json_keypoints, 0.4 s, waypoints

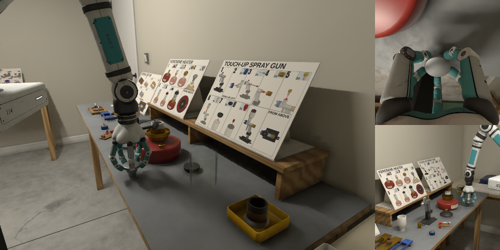R 425 82 46, 0 0 -100, -54 -84 0, 54, tips 0 -35 147, 33 -11 147, 21 29 147, -21 29 147, -33 -11 147. Camera 454 -646 402, 22 93 -30, 97 -23 -1
{"arm": {"points": [424.7, 82.3, 166.5, 444.7, 113.7, 46.5, 404.3, 51.2, 46.5], "thumb": [0.0, -34.6, 146.9], "index": [33.1, -10.7, 146.8], "middle": [21.0, 28.8, 146.8], "ring": [-20.8, 28.7, 146.8], "little": [-33.2, -10.7, 147.2]}}

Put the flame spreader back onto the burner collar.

{"arm": {"points": [424.9, 82.5, 169.9, 440.2, 106.5, 49.9, 409.3, 58.7, 50.0], "thumb": [0.0, -20.0, 140.6], "index": [15.9, -4.6, 139.2], "middle": [8.8, 12.3, 138.5], "ring": [-9.4, 12.4, 138.4], "little": [-13.6, -4.5, 138.8]}}
